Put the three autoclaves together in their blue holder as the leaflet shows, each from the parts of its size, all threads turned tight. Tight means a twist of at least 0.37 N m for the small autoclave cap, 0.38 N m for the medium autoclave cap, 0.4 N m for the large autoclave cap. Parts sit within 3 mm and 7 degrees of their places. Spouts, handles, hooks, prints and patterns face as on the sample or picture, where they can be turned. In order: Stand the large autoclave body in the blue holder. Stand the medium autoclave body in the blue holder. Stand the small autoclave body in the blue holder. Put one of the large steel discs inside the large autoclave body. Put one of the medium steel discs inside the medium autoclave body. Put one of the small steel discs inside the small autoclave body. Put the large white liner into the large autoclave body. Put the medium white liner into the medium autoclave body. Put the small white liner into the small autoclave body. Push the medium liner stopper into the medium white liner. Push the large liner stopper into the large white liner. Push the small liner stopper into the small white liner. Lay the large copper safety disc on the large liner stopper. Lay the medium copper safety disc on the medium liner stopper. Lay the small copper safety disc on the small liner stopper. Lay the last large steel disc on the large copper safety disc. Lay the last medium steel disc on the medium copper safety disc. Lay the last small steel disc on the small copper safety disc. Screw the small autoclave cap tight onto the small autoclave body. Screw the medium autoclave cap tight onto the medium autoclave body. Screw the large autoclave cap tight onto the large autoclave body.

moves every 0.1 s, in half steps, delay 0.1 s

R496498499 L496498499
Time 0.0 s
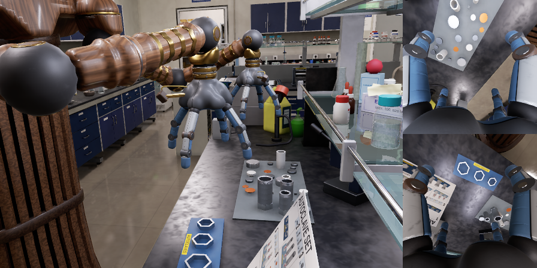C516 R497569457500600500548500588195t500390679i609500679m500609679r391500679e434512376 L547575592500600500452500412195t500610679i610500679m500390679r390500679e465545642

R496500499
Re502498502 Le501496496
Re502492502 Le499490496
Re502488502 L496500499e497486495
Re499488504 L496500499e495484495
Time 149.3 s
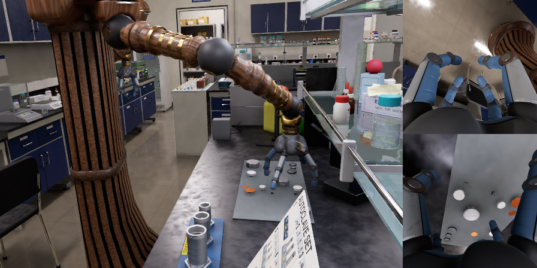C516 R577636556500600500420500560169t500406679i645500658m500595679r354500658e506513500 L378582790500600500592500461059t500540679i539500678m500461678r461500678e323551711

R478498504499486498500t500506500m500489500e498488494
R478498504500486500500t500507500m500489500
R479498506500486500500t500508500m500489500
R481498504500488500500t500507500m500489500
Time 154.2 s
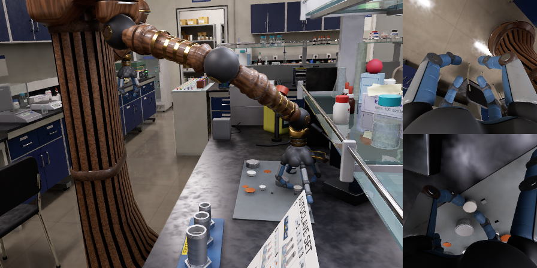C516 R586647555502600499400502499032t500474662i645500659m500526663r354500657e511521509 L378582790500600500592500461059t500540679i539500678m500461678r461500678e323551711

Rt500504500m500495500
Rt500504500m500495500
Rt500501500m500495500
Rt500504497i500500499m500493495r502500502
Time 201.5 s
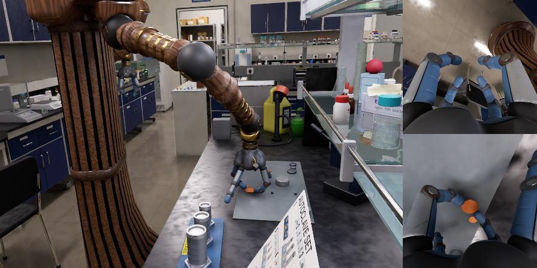C516 R539649556500600500427500568034t500473663i646500658m500527663r358500661e492516488 L378582790500600500592500461059t500540679i539500678m500461678r461500678e323551711

Rt500501499m500499499
Rt500502498i499500501m500496497r498500498
Rt500503497i495500505m500494496r502500502
Ri492500507r505500504
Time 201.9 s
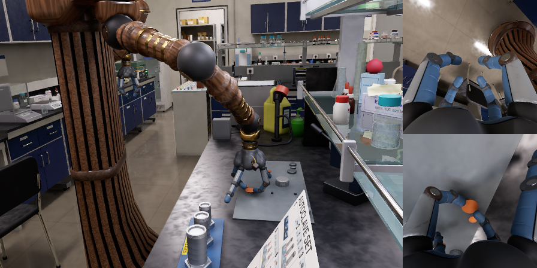C516 R539649556500600500427500568032t500474663i645500659m500526663r359500662e492516488 L378582790500600500592500461059t500540679i539500678m500461678r461500678e323551711

Ri492500507r506500504
R497494500i492500506r505500504
R497486500r507500505
R499474498i495500503r507500505
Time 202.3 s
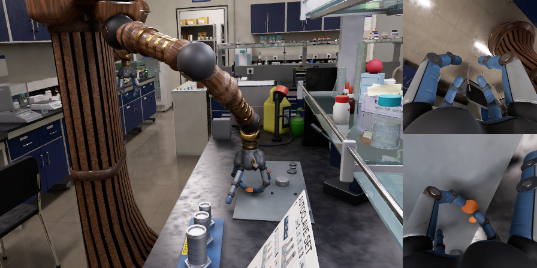C516 R539648556500600500427500568031t500475663i635500667m500526663r365500667e492515487 L378582790500600500592500461059t500540679i539500678m500461678r461500678e323551711

R494462492i495500503r503500502
R488448477500502500500i494500503r502500501
R479444456500504500500i494500504
R469450431500506500500i494500503r502500501e449444455
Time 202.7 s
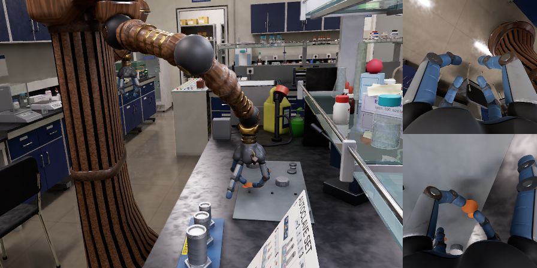C516 R538639553500600500428500569031t500475663i628500671m500526663r371500671e487507482 L378582790500600500592500461059t500540679i539500678m500461678r461500678e323551711

R459456418500508500500i495500503r503500502
R458458414500506500500
R458460414501506502500
R458460414501508502500
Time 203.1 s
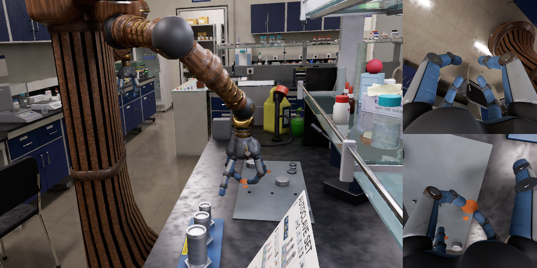C516 R529629534501600500431500572031t500475663i622500674m500526663r373500672e471495471 L378582789500600500592500461059t500540679i539500678m500461678r461500678e323551711

R459464411500508500500e427446469
R458470409498506501500
R456476408498506501500
R456478408500506500500
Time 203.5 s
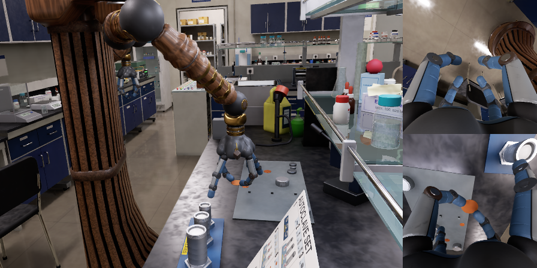C516 R520622514500600500435500576031t500475663i622500674m500526663r374500673e454484465 L378582789500600500592500461059t500540679i539500678m500461678r461500678e323552711

R456480408500506500500
R456482408498508501500
R456486408498508501500e434470492
R458488407500508500500e439474495
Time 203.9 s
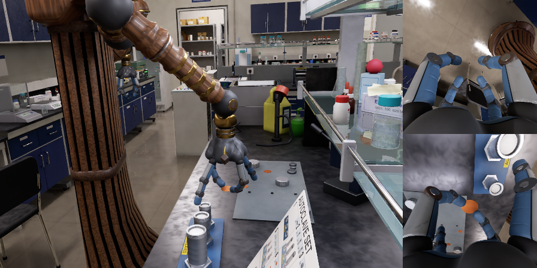C516 R510618493500600500439500580031t500475663i622500674m500526663r374500673e438478462 L378581789500600500592500461059t500540679i539500678m500461678r461500678e323551711

R458490407500506500500e440480497
R456494408498506501500e440490497
R456496408498508501500e444492499
R456498408500508500500e450498500
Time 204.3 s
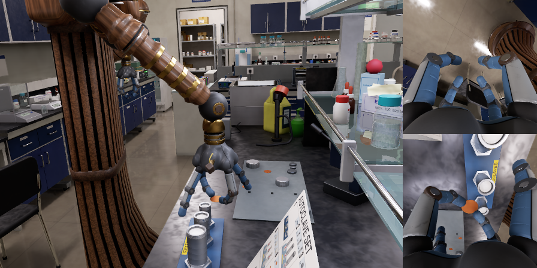C516 R499616470500600500444500583031t500474663i622500674m500526663r374500673e424475461 L378581789500600500592500461059t500540679i539500678m500461678r461500678e323552711

R458498409498506501500e450502500
R460498413498506501500e456504501
R465502426499506498500e466508501
R473502440497506500500e476508501
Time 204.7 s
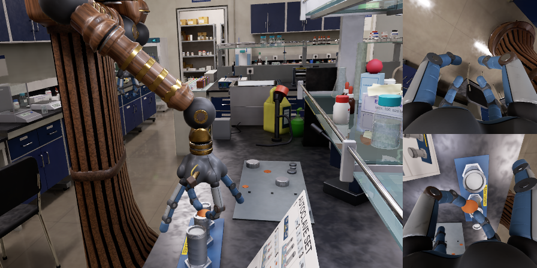C516 R491617452500600500448500585031t500474663i622500674m500526663r374500673e414476461 L377581789500600500592500461059t500540679i539500678m500461678r461500678e323551711

R482506459e487510500
R490510480e494510499
R497510492e499510498
R500506500500500500500e502508499
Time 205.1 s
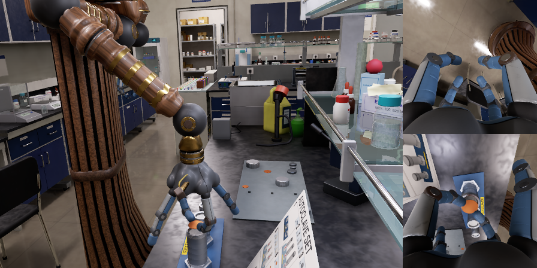C516 R487618444500600500450500586031t500474663i622500674m500526663r374500673e412478461 L377581789500600500592500461059t500540679i539500678m500461678r461500678e323551711

Re500500500
hold
hold
hold
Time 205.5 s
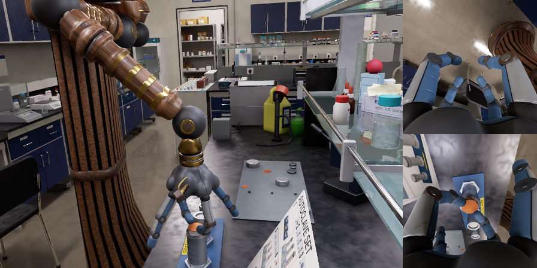C516 R487619444500600500450500586031t500474663i622500674m500526663r374500673e412479461 L377581789500600500592500461059t500540679i539500678m500461678r461500678e323551711

R502498503
R504498505
hold
hold
R501498502
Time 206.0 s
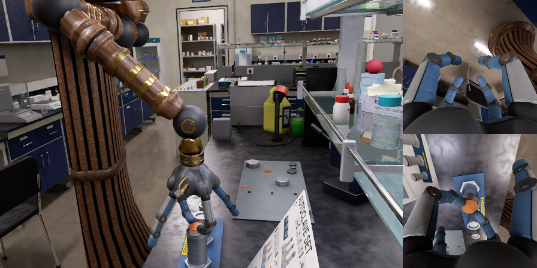C516 R488619444500600500450500586031t500474663i622500674m500526663r374500673e413478461 L377581789500600500592500461059t500540679i539500678m500461678r461500678e323551711

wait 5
R501504502
R501508502
R500508503
R500506503
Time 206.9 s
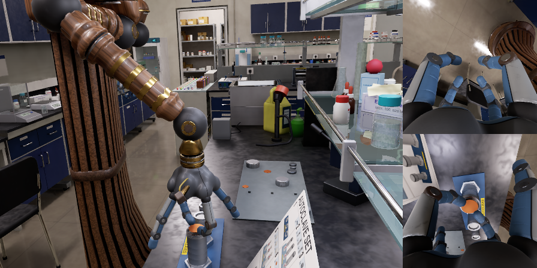C516 R488621444500600500450500586031t500474663i622500674m500526663r374500673e413480461 L377581789500600500592500461059t500540679i539500678m500461678r461500678e323551711

hold
hold
R501498502
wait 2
Rt500502499i499500500m501495497
R501498502500498500500t500501500i499500500m500498499
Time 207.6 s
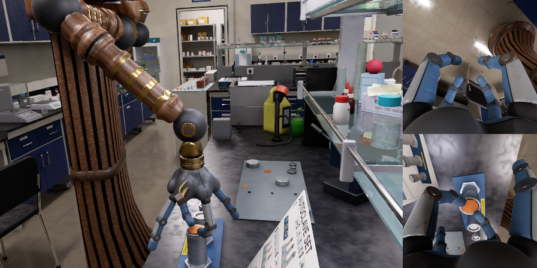C516 R488621444500600500450500586031t500474663i622500675m500526663r374500673e413480461 L377581789500600500592500461059t500540679i539500678m500461678r461500678e323551711

Rt500499500i501500500m500501500
R500498503500498500500t500499500i501500500m500502500
Rt500498500m500503500
R502496503500498500500t500497500m500503500
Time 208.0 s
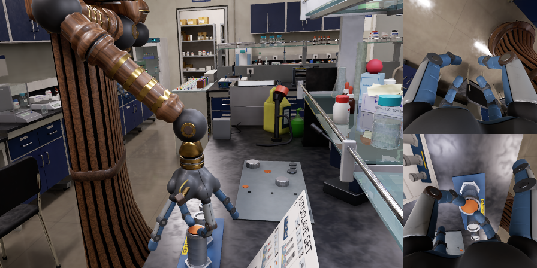C516 R487621444500600500448500586034t500473663i622500674m500527663r374500673e413480461 L377581789500600500592500461059t500540679i539500678m500461678r461500678e323551711

R504486505500496500500t500497500i509500495m500503500r493500495
R505476514500492500500i514500491r488500491
R517478537500490500500i517500488r487500491e514476502
R529484563500490500500i514500489r488500491
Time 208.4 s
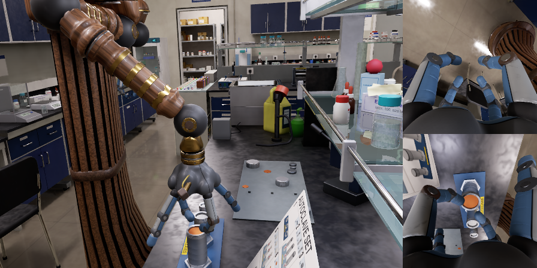C516 R489617448500600500444500583040t500470663i635500666m500530663r363500665e414477461 L377581789500600500592500461059t500540679i539500678m500461678r461500678e323551711

R541492585500488500500i510500492r492500493
R546496593498486501500r496500496e552492499
R548500599501488502500i503500498r495500496e557492500
R548500599501488502500r495500496
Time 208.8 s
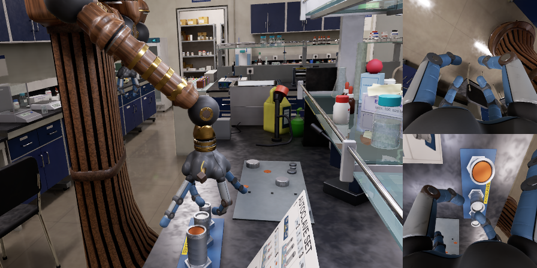C516 R499616468500600500436500577040t500470663i646500658m500530663r359500662e424474461 L377581789500600500592500461059t500540679i539500678m500461678r461500678e323551711

R547504600500486500500
R547504600500486500500i501500499
R546508598502488499500e566516505
R547510597502488499500i502500498r499500499e574520509
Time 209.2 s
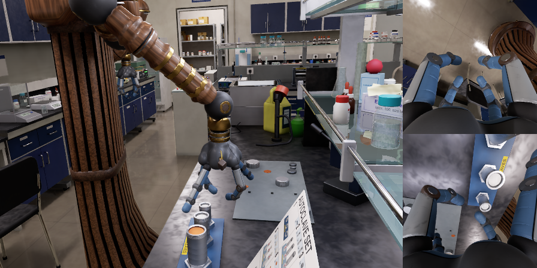C516 R511618492500600500428500569040t500470663i644500659m500530663r355500658e438477462 L378581789500600500592500461059t500540679i539500678m500461678r461500678e323552711

R546512598500488500500e576524511
R546514598500488500500e579532516
R546516598500486500500i503500497e579536519
R546518598500486500500e582536523
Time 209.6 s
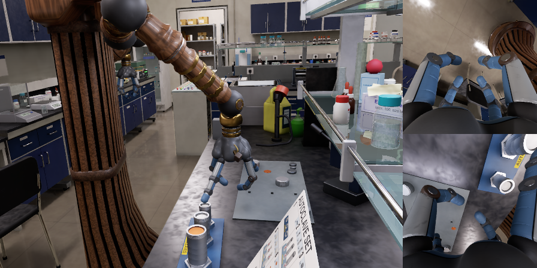C516 R520621511500600500422500563040t500470663i644500660m500530663r354500658e456484465 L378582789500600500592500461059t500540679i539500678m500461678r461500678e323552711

R547516597502488499500e579532526
R544516597502488499500
R544516597500488500500
R544518597500488500500
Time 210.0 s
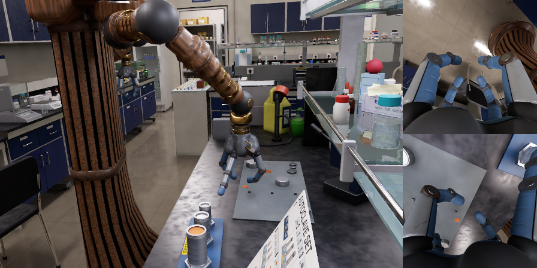C516 R530625532499600500417500555040t500470663i644500660m500530663r354500657e474492472 L378582789500600500592500461059t500540679i539500678m500461678r461500678e323551711

R546516595502486499500
R544516597502486499500e579530553
R544516597499488498500
R544516597499488498500
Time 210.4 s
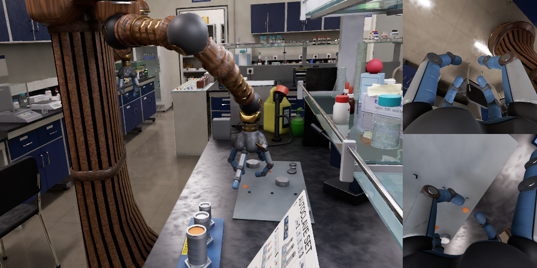C516 R541630553500600500411500546040t500470663i644500660m500530663r354500657e492499484 L378582789500600500592500461059t500540679i539500678m500461678r461500678e323552711

R544516597502488499500
R543516595502488499500
R543516595502488499500e566524575
R543516595500486497500e563526581
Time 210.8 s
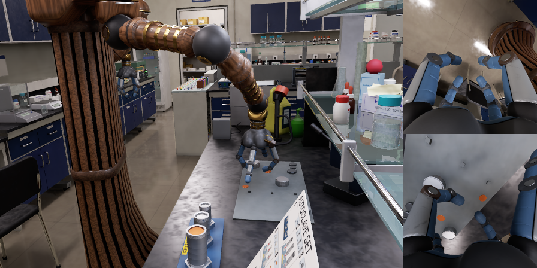C516 R552634578499600500407499537040t500470663i644500660m500530663r354500657e507506500 L378582790500600500592500461059t500540679i539500678m500461678r461500678e323551711

R543516595499486498500e557532583
R543518595500488500500e550528580
R542516591502488499500e545526581
R539516583500488497500e537524577
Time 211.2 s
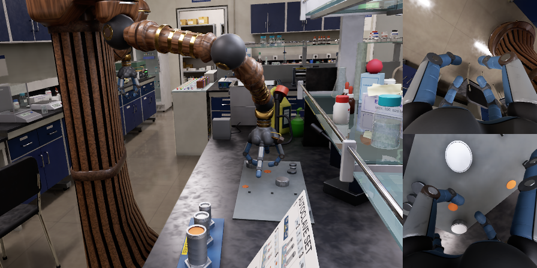C516 R561638596499600500404499528040t500470663i644500660m500530663r354500657e519513519 L378582790500600500592500461059t500540679i539500678m500461678r461500678e323552711

R530520567500490497500e526526565
R522522546500492497500e517524550
R510524523e507522530
R503520508e500514510
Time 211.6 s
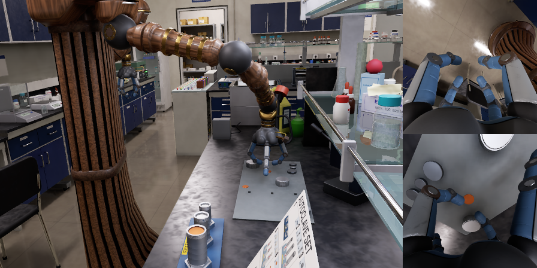C516 R567643607499600499403500523040t500470663i644500660m500530663r354500657e523518531 L378582790500600500592500461059t500540679i539500678m500461678r461500678e323551711

R499510498
hold
hold
hold
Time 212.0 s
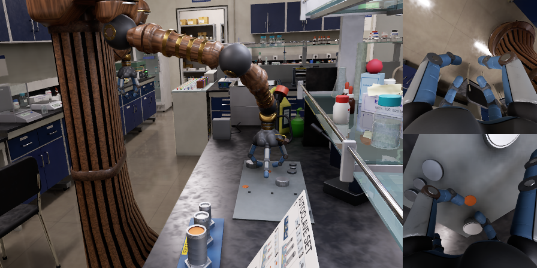C516 R567644608500600500403500523040t500470663i644500660m500530663r354500657e523519531 L378582790500600500592500461059t500540679i539500678m500461678r461500678e323551711

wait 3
R496500495
hold
R496498498
hold
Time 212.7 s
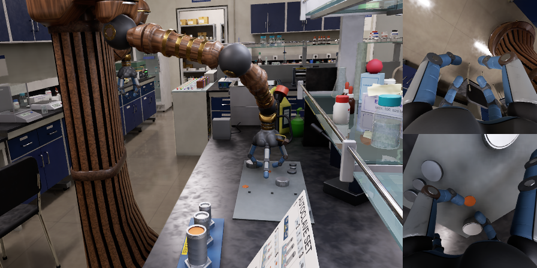C516 R566645607500600500403500523040t500470663i644500660m500530663r354500657e523519530 L378582790500600500592500461059t500540679i539500678m500461678r461500678e323551711

hold
hold
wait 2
R499508498
R500516497
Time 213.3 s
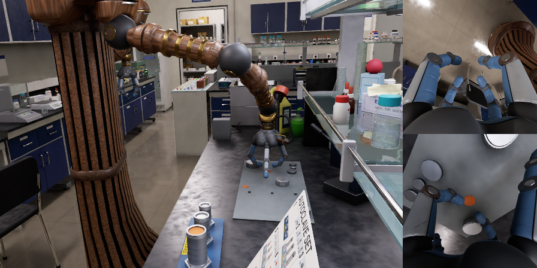C516 R566645607500600500403500523040t500470663i644500660m500530663r354500657e523519531 L378582790500600500592500461059t500540679i539500678m500461678r461500678e323551711

R500524497
R500524497
R497520500
R499512498
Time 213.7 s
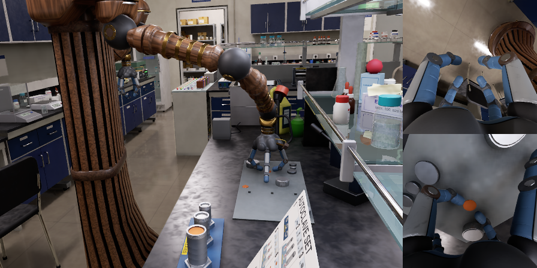C516 R567650607500600500403500523040t500470663i644500660m500530663r354500657e523523532 L378582790500600500592500461059t500540679i539500678m500461678r461500678e323551711

R499504498
Rt500499500
hold
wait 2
Rt500505500i502500498m500495500
